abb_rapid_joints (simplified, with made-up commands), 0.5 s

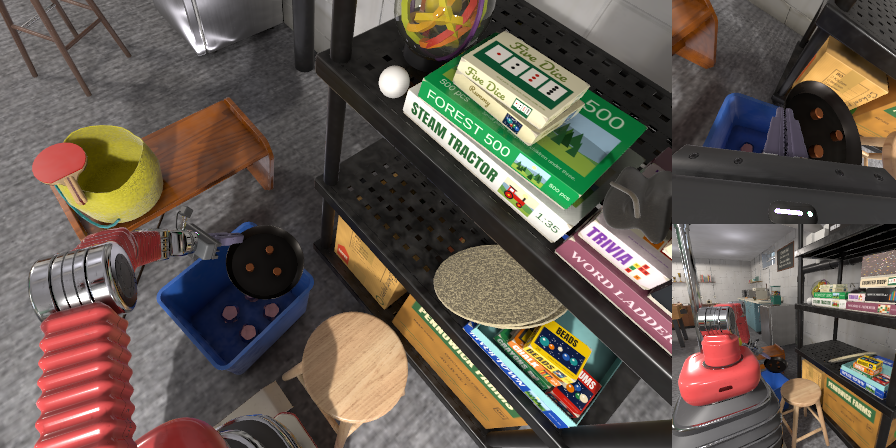R joints -70 84 66 -79 45 -63, 440 589 506, 73 -2 -68, 22 -94 26, 2. Camera 289 22 1567, 34 35 -87, 78 -62 6
MoveAbsJ [-69.7,83.9,66.3,-78.9,45.0,-63.0], v10, fine, tool0;
g_MoveTo 2.4;

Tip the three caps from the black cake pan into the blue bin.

MoveAbsJ [-71.9,96.1,54.4,-83.5,37.8,-37.1], v300, fine, tool0;
g_MoveTo 0.0;
